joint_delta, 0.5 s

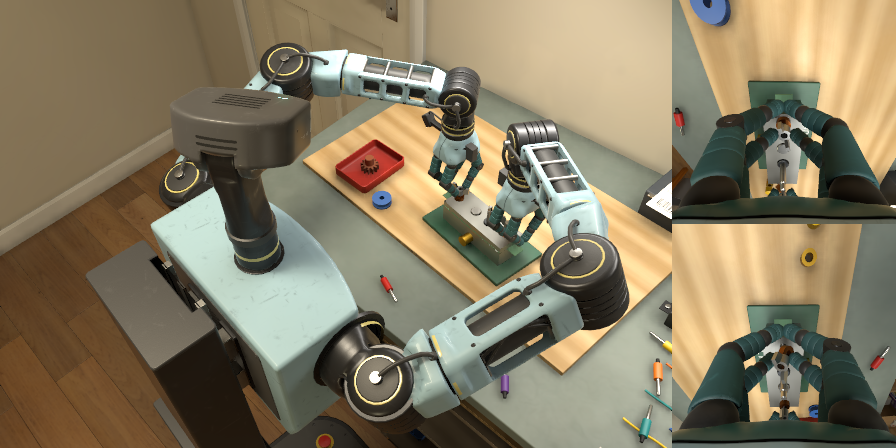R joints 110 24 -110 84 -70 81 60, 516 -87 107, 0 1 -100, -100 9 0, 0, tips 19 -7 130, 19 6 130, -19 13 131, -19 -15 131. L joints 105 22 -104 78 -75 84 50, 531 81 107, 0 0 -100, 100 -8 0, 0, tips 19 6 130, 19 -7 130, -19 -14 131, -19 15 131. Torso joints 660. Base. Camera -168 -531 1033, 37 56 -75, 77 -63 -9

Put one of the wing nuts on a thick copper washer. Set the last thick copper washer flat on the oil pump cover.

R498500499501498498501526t500486501i500515501m500509501r500494501 L499500499500499499500527t500515501i500486501m500492500r500507500 B500500500
